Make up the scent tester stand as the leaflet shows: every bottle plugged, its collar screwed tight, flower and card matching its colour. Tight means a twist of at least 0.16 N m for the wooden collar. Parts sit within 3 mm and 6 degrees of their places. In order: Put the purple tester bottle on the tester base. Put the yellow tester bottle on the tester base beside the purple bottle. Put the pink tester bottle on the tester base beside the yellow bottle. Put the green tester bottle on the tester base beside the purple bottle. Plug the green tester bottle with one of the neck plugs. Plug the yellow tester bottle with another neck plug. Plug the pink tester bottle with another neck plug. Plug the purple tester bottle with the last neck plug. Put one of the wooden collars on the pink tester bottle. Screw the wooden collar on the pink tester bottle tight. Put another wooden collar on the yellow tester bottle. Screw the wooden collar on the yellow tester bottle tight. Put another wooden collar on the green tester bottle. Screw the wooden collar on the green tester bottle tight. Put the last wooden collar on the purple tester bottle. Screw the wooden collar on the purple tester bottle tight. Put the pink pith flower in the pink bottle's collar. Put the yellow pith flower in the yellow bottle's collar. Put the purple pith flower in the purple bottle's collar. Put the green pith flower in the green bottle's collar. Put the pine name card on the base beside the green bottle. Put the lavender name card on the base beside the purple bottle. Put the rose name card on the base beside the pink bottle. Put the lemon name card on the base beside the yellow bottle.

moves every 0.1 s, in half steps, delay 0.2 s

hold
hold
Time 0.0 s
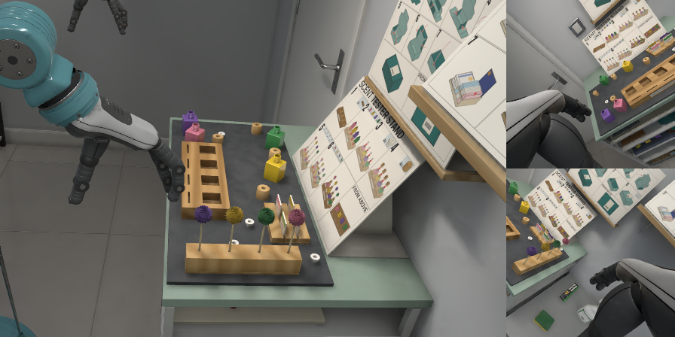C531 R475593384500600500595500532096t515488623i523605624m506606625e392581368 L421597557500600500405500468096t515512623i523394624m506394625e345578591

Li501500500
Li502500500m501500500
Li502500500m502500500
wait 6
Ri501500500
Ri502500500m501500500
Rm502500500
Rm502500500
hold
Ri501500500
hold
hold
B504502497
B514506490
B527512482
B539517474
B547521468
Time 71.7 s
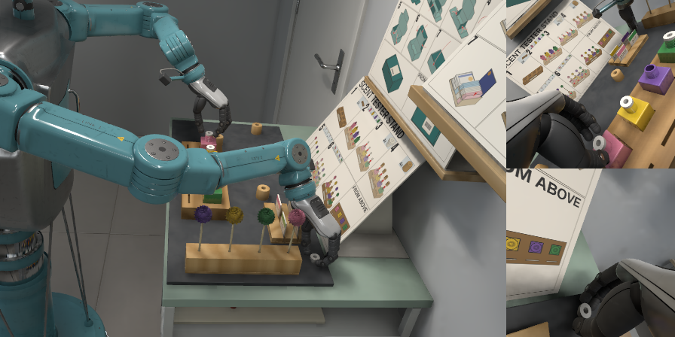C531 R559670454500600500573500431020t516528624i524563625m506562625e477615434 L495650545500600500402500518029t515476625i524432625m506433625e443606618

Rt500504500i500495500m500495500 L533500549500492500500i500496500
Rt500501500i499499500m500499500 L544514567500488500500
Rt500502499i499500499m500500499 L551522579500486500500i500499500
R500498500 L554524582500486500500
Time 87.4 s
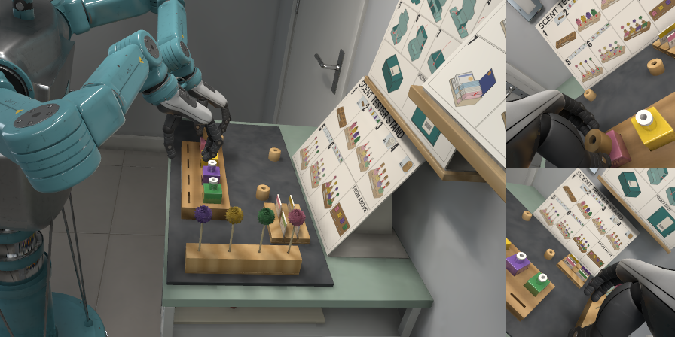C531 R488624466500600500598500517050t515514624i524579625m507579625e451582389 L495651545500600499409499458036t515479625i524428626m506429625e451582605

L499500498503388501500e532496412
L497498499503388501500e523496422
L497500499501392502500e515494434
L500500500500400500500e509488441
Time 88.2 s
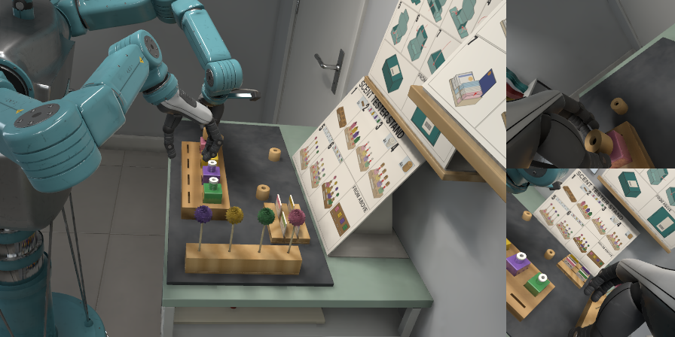C531 R488624466500600500599500517050t515514624i524579625m507579625e451582389 L494652545499600500542500409036t515479625i524428626m506429625e462578572

L502498499497486499500
hold
hold
Lt500494500i500504500m500503500
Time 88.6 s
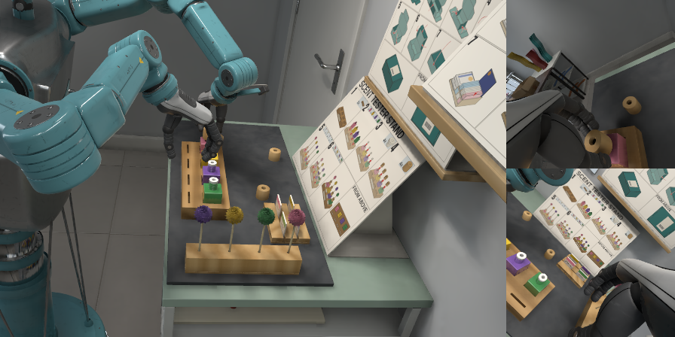C531 R488624466500600500598500517050t515514624i524579625m507579625e451583389 L495651545500600499563499423036t515479625i524428626m506429625e459570561

L498500501500502500500t500492500i500506500m500505500
L499500503500504500500i500506500m500505500
L500500500500506500500t500499500i500506500m500505500e503504507
L500500500500512500500t500495498i500502499m500501499e504506511
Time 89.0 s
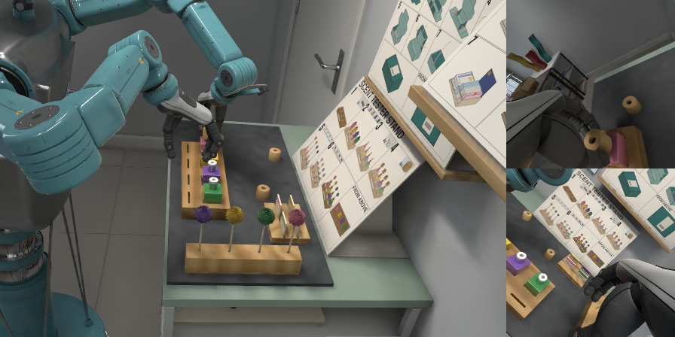C531 R488624466500600500598500517050t515514624i524579625m507579625e451583389 L494651545500600499562499422027t515474625i524432626m506432626e459570561

L500500500501522502500t500490497i499503498m500503498e502506516
L498500501501544502500t501484496i499504498m500504498e504508531
L498500501500566500500i499506498m500505498e501502536
L498500501500588500500e495494543
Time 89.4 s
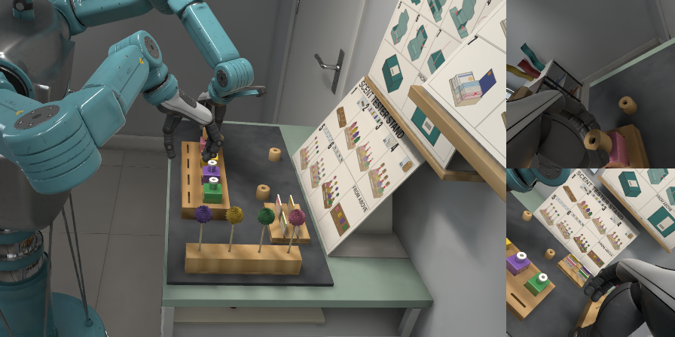C531 R488624466500600500598500517050t515514624i524579625m507579625e451583389 L495651545499600500551500414026t516473625i524433625m506433625e459571563

L500502500500602500500t500487497e492496561
L501502502500608500500i499506499e493510576
L501500502500608500500
L500500500500608500500
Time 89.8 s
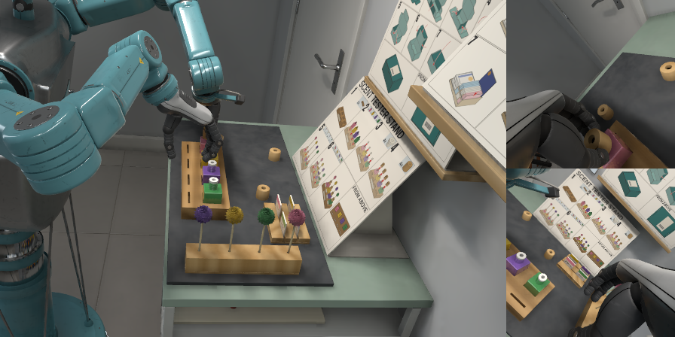C531 R488624466500600500598500517050t515514624i524579625m507579625e451583389 L494651545499600500487500401025t516473625i524433625m506433625e459571573

L500502500500610500500
L501502502498610501500
L499502503498608501500e453498594
L499502503500608500500
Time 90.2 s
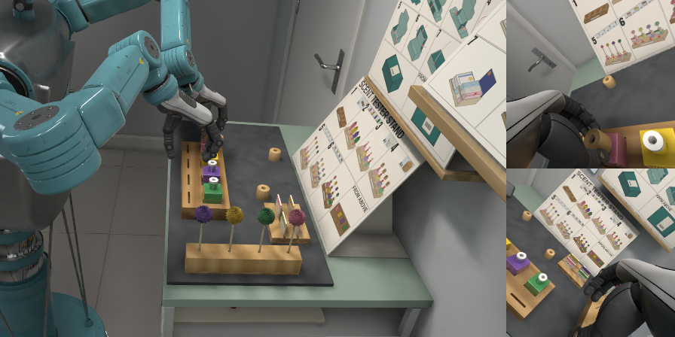C531 R488624466500600500598500517050t515514624i524579625m507579625e451583389 L495651545500600500419500442025t516472625i524433625m506433625e455570589

L500502500500608500500
L501502502498600501500e452506564
L499502503499592503500
L501502502499582503500
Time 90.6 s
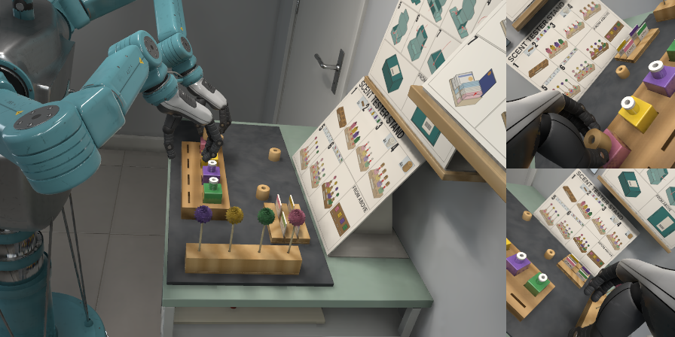C531 R488624466500600500598500517050t515514624i524579625m507579625e451583389 L494652545500600501402500517025t516472625i524433625m506433625e445571608

L501502502498568501500
L503502501498556501500e496522517
L503502501500554500500e499554530
L501502502500558500500
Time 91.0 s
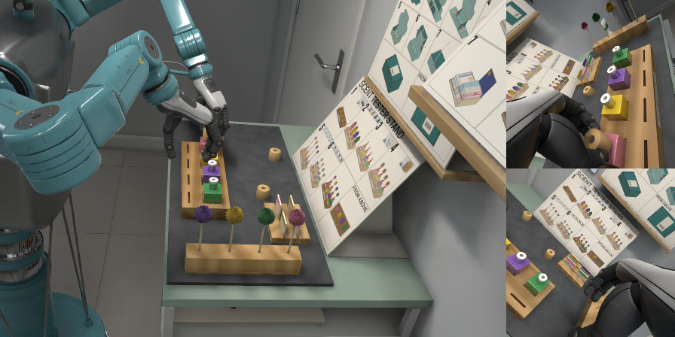C531 R488624466500600500598500517050t515514624i524579625m507579625e451583389 L494652545500600500426500567025t515472625i524433625m506433625e439570614

L501502502500566500500
L500502500500570500500
L500502500500580500500
L499502498500596500500e545546463
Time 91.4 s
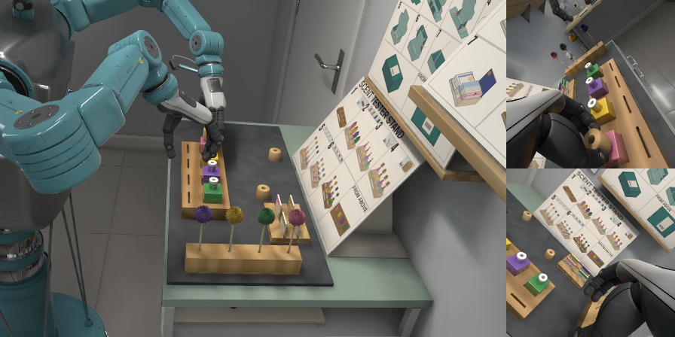C531 R488624466500600500598500517050t515514624i524579625m507579625e451583389 L494652545500600500462500593025t515472625i524433625m506433625e440582619

L499502498500606500500
L499502498500610500500
L499502498502610499500e563514410
L499502498502610499500
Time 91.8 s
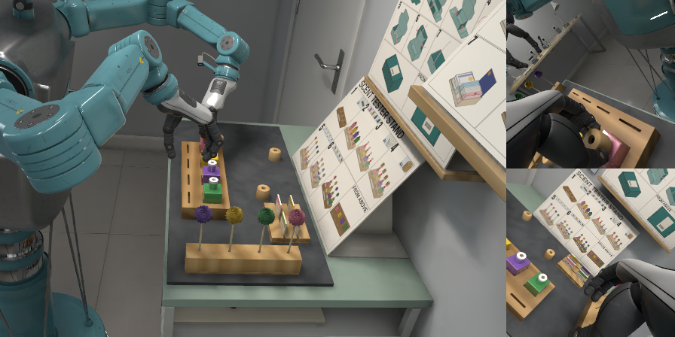C531 R488624466500600500598500517050t515514624i524579625m507579625e451582389 L494652545500600500531500595025t515472625i524433625m506433625e449593612

L499502498502612499500
L500502500502612499500e539500403
L500502500504602499500
L499502498504586499500
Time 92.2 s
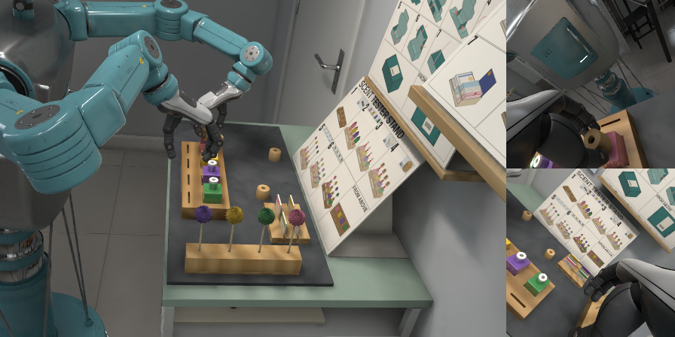C531 R488624466500600500598500517050t515514624i524579625m507579625e451582389 L494652545500600498591501542025t515473625i524433625m506433625e460597593

L500502500504560499500
L500502500504530499500
hold
hold
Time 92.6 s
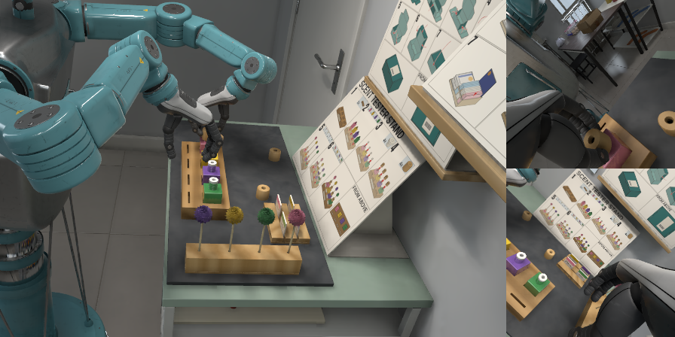C531 R488624466500600500598500517050t515514624i524579625m507579625e451582389 L494652545500600499599500489025t516472625i524433625m506433625e464596580

L500502500502492499500t499490498i500505499m500504499
L500502500502482499500t500496499i500502499m500502499
L501502502502466499500t500501500i500499500m500499500e496496517
L501502502504446499500t501501500i499498500m500499500
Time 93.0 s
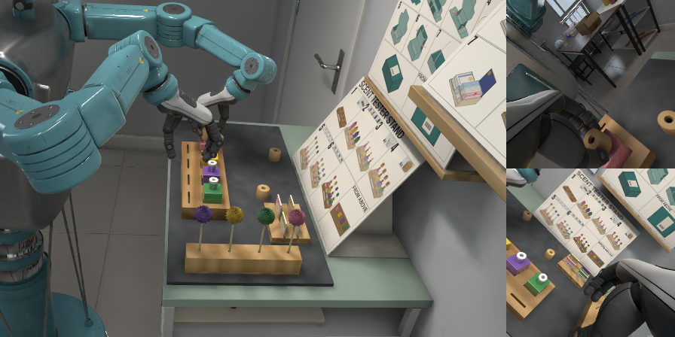C531 R488624466500600500598500517050t515514624i524579625m507579625e451582389 L494652545499600499600501492025t515473625i524433625m506433625e464596580

L501502502502418499500t501501500i500497500m500498500
L501500502500398500500t501502500i500497500m500497500e472500582
L501500502500390500500t501503500i500497500m500496500
L501498502502388499500t501503500m500499500e452488596
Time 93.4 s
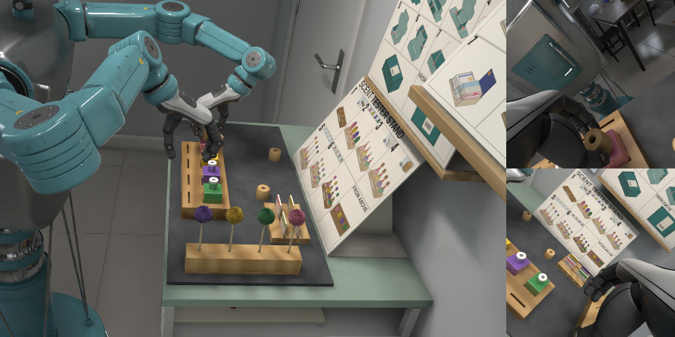C531 R488624466500600500598500517050t515514624i524579625m507579625e451582389 L494652545500600500592500538029t515475625i524431625m506431625e462597587

L501500502500386500500
L501500502499386498500t500501500e440480586
L500500500499390498500t499500500
L500498500499394498500m500499500e444456554
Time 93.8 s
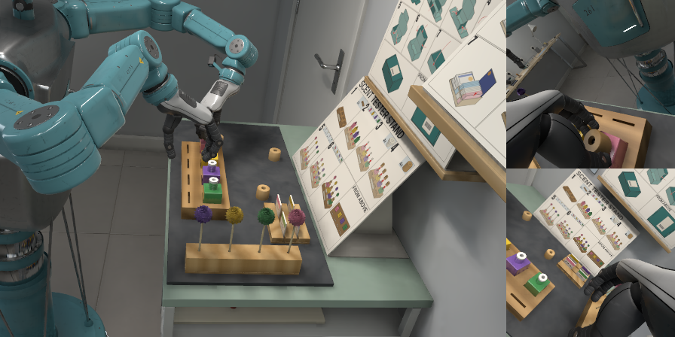C531 R488624466500600500598500517050t515514624i524579625m507579625e451583389 L494652545499600501534499594035t516478625i524428625m506429625e453595607

L500498500499408498500
Re501500502 L500498500499426498500e471430507
L500498500499434498500
L500498500499438498500
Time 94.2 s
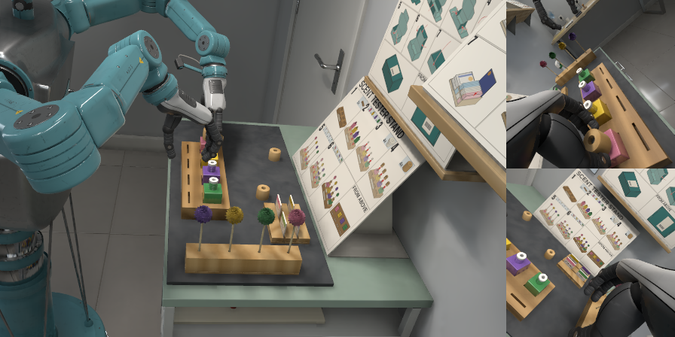C531 R488624466500600500598500517050t515514624i524579625m507579625e451583389 L494652545499600501463499593035t515478625i524428625m506428625e442586618

L497498499498442501500e494450481
L496500500498446501500e499490496
L500500500500446500500e505522507
L503500501500436500500e514546507
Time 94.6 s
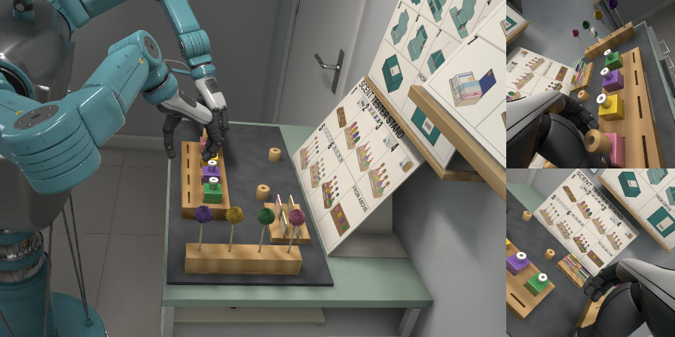C531 R488624466500600500598500517050t515514624i524579625m507579625e451582389 L494652545499600500427499569035t515478625i524428625m506428625e440572615

L503500501500414500500e528558500
L502498499501396497500
L502498499501388497500e560500433
L501500497501386497500
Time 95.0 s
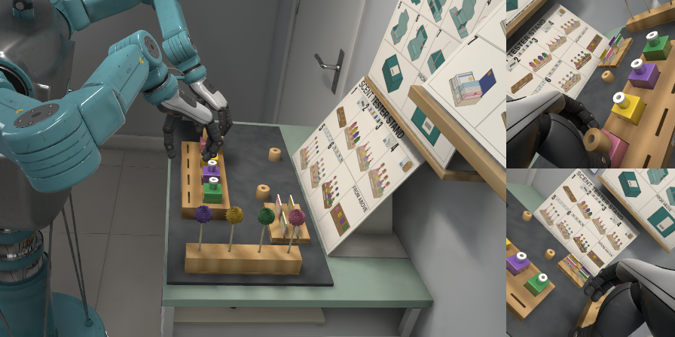C531 R488624466500600500598500517050t515514624i524579625m507579625e451582389 L494652545499600500402499520035t515478625i524428625m506428625e442580616

L502500499502386499500e559494404
L500500500500388500500e549492405
L497500499500388500500
L497500499503388501500e535516419
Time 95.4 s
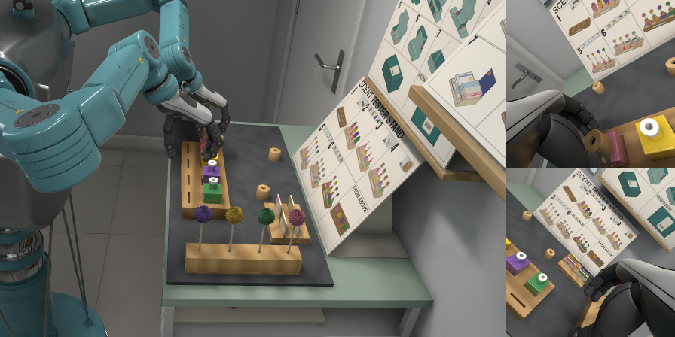C531 R488624466500600500598500517050t515514624i524579625m507579625e451582389 L495652545500600499419500441035t515478625i524428625m506428625e454580600

L497500499501388504500e527516427
L499500498501394502500e518504432
L499500498500408500500e509488442
L500500500502418499500e503480449
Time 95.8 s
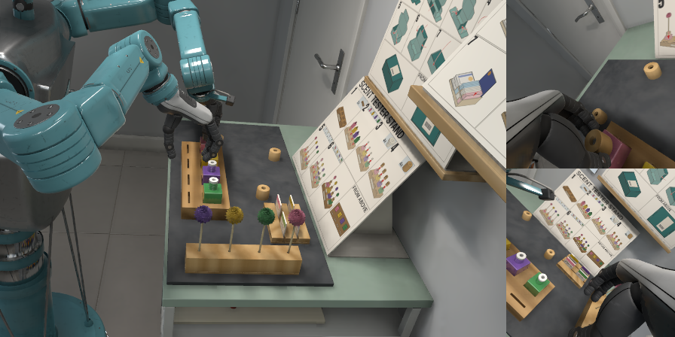C531 R488624466500600500598500517050t515514624i524579625m507579625e451582389 L494652545500600499488499401035t515478625i524428625m506428625e461582583

Re499500498 L498500501501426502500e493452434
L498500501501430502500e482434412
L502496499499444498500e483450425
L504496499499472498500
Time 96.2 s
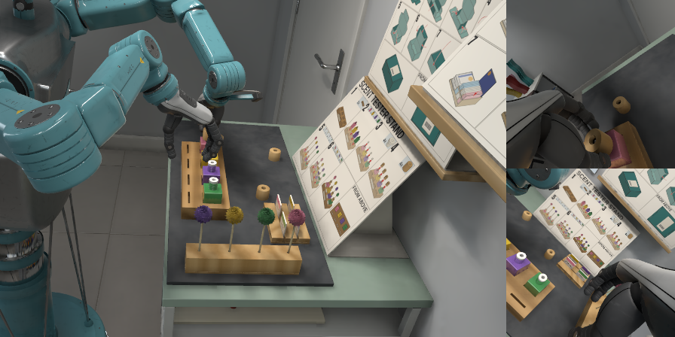C531 R488624466500600500598500517050t515514624i524579625m507579625e451582389 L494652545499600500547501412035t515478625i524428625m506428625e462577570

hold
L498502501500500500500
hold
hold
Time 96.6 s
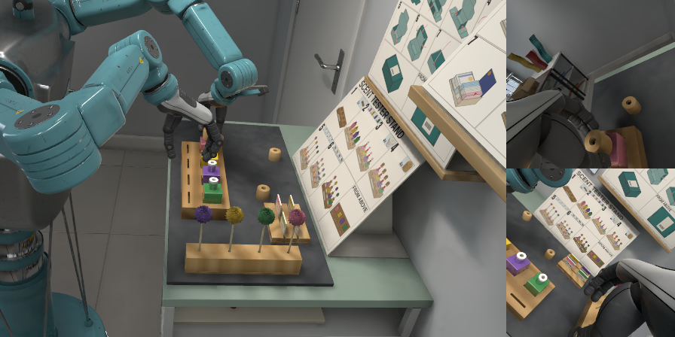C531 R488624466500600500598500517050t515514624i524579625m507579625e451582389 L495652545500600500563500422035t515478625i524428625m506428625e459571561

hold
Lt500496499i500502500m500502500
L500500500500502500500t500493499i500505500m500504500
Lt500494500m500504500
L500500500500504500500t500501500i500505500m500505500
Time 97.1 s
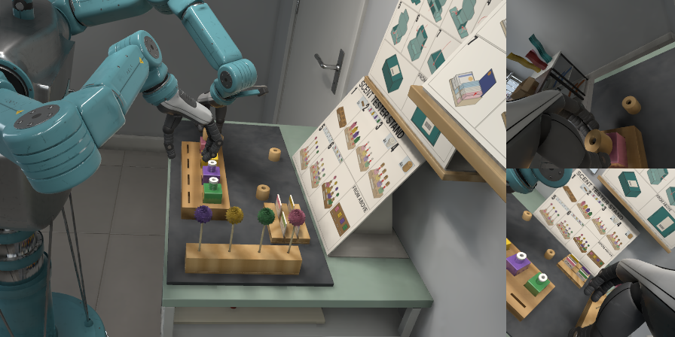C531 R488624466500600500598500517050t515514624i524579625m507579625e451582389 L494652545500600500563500422032t515476624i524429625m506429625e459571561

L498500501500512500500i500501500m500504500e504504509
L498500501500522500500m500505500e505506517
L501502502501544502500t500495500i500502500m500499500e503508533
L500502500500568500500t500491499i499504499m500501499e503506540
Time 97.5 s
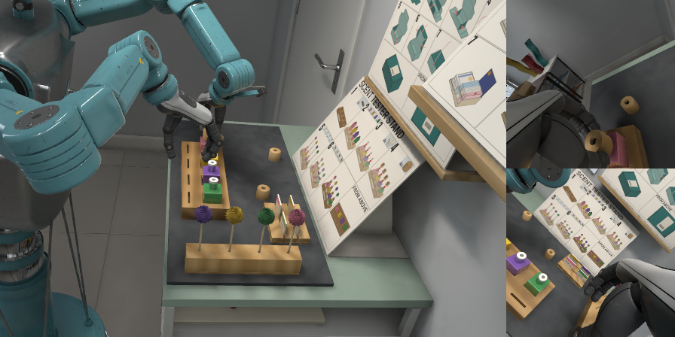C531 R488624466500600500598500517050t515514624i524579625m507579625e451583389 L494652545500600500557500418028t515476624i524433626m506434625e459571562

L500502500498588501500t500489498i499505499m500502499e496496549
L500502500498602501500t500490497i499505498m500505498e492494557
L501500502500608500500t500489497i499506498e492506572
L501500502500608500500m500505498e486504579
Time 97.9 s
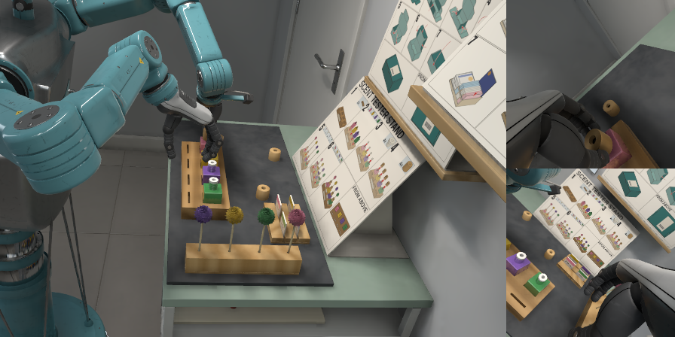C531 R488624466500600500598500517050t515514624i524579625m507579625e451583389 L494652545499600500506500400025t516474625i524434626m506434625e459571570

L501500502500608500500
L500500500500608500500
L500500500500608500500
L501500502498608501500e454496589
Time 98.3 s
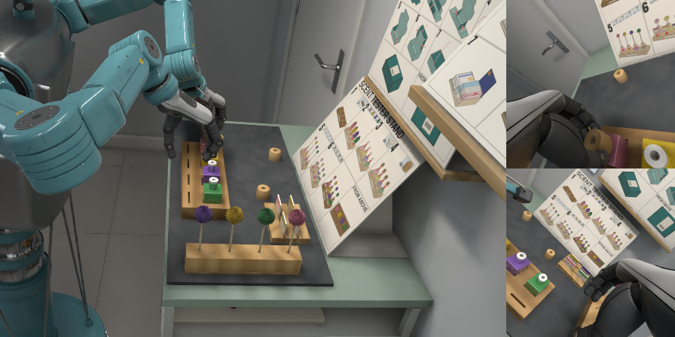C531 R488624466500600500598500517050t515514624i524579625m507579625e451583389 L494652545499600500432500427025t516474624i523434625m506435625e457571585

L501502502498610501500
L498502501498608501500
L498502501498600501500e453530577
L498502501498592501500
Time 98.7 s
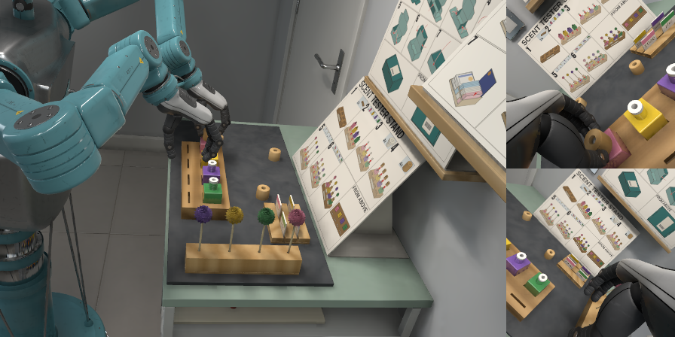C531 R488624466500600500598500517050t515514624i524579625m507579625e451583389 L494652545500600501400500499024t515473624i523434625m506434625e448571604

L501502502498582501500
L501502502500568500500
L501502502500560500500
L503502501500558500500e501542519
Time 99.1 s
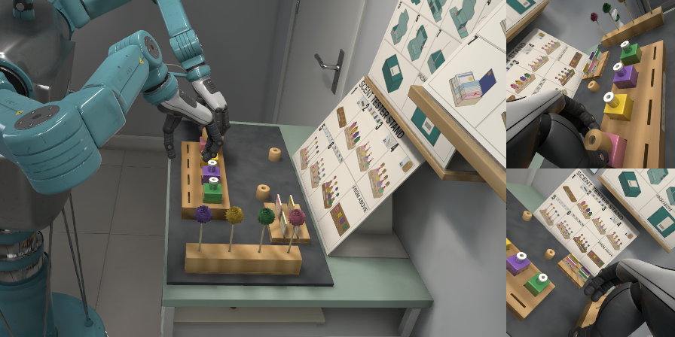C531 R488624466500600500598500517050t515514624i524579625m507579625e451583389 L494652545500600500420500560024t515473624i523434625m506434625e440574615

L502502499500562500500e505586528
L500502500500570500500e514602518
L498502501500578500500e522594500
L498502501500590500500e534578478
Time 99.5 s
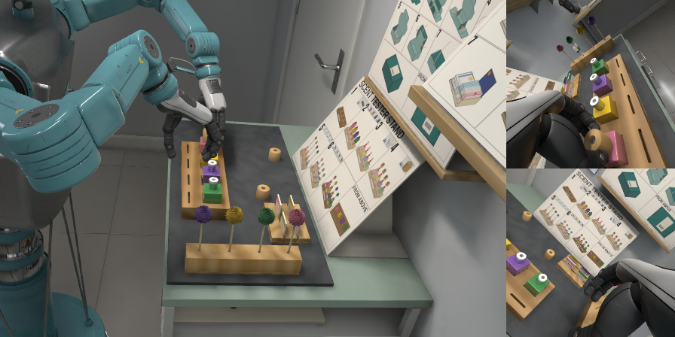C531 R488624466500600500598500517050t515514624i524579625m507579625e451582389 L495652545500600500453500588024t515473624i523434625m506434625e440583619

L498502501501602502500
L500502500501608502500
L500502500500610500500
L500502500500612500500e558502408
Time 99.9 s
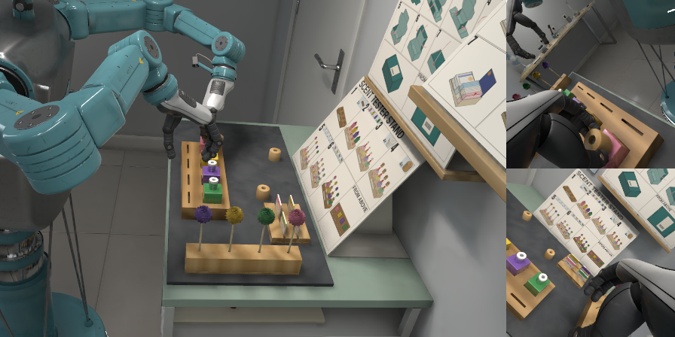C531 R488624466500600500598500517050t515514624i524579625m507579625e451583389 L494652545500600500520500598024t515473624i523434625m506434625e447599615

L500502500502612499500e553486401
L500502500504610499500
L500502500504608499500e533490409
L500502500502596499500e524484424
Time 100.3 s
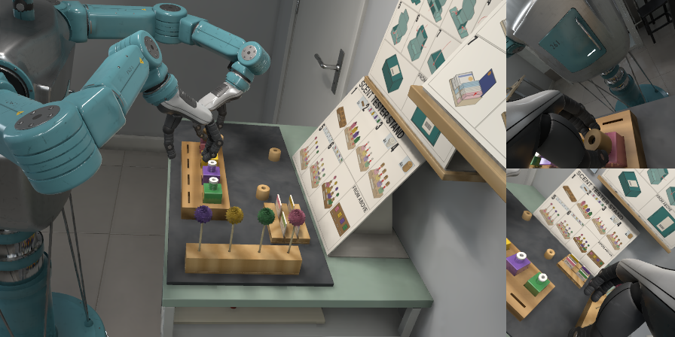C531 R488624466500600500598500517050t515514624i524579625m507579625e451583389 L494653545500600499585501553024t515473624i523434625m506434625e459601596

L500500500502578499500e513476445
L501500502504548499500
hold
hold
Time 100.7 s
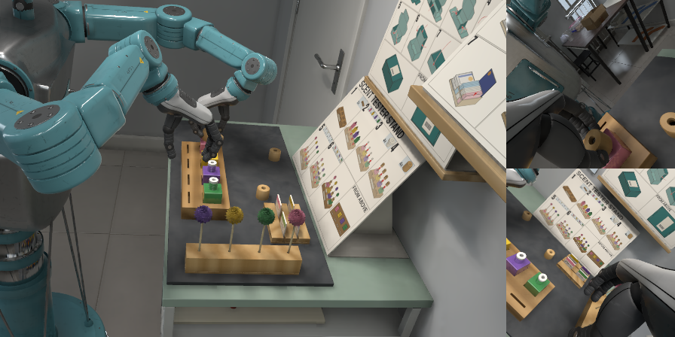C531 R488624466500600500598500517050t515514624i524579625m507579625e451582389 L494653545499600498600501492025t515474624i523434625m506435625e464598581

Lt500490498i500504499m500503499
Lt500493499i500503500m500502500
L500500500500496500500t500497500i500501500m500501500
L500502500500486500500t500501500i499500500m500500499
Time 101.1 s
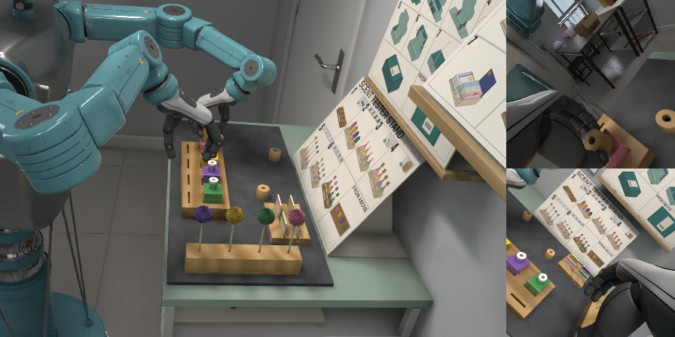C531 R488624466500600500598500517050t515514624i524579625m507579625e451583389 L494653545500600500599500488025t515474624i524434625m506435625e464597579

L499502503500468500500i499499500m500499500
L499500503500448500500t501501500i500498500m500498500e492500533
L500500500500422500500t501501500i500497500m500497500
L500500500502400499500t501502500
